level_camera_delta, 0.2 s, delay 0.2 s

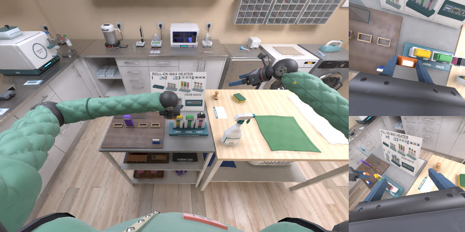R 344 410 634, -58 60 55, 72 6 69, 110. L -25 591 529, 0 93 37, 100 0 -1, 49. Base. Camera 1672, 0 74 67, 100 0 0

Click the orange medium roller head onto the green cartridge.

R500500500 L594491523500500500489 B500500500
